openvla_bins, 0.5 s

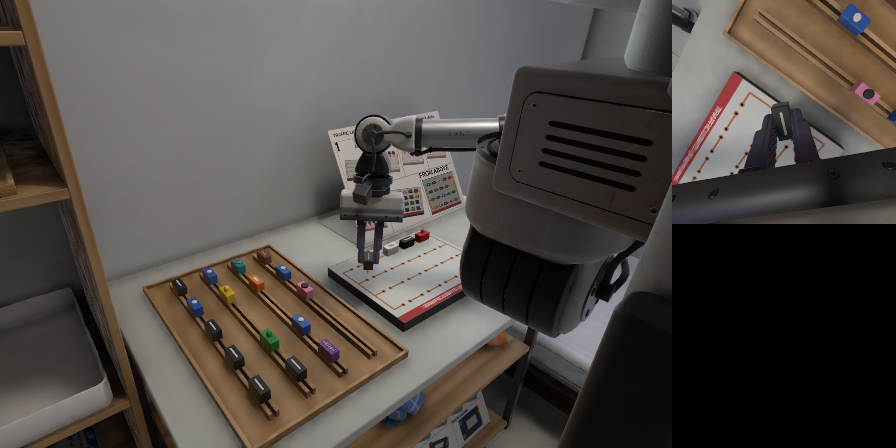R 61 60 779, -3 96 26, -100 -5 5, 17. Base. Camera 522, 2 -89 -45

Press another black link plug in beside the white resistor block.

137 107 168 127 192 160 0 128 128 128
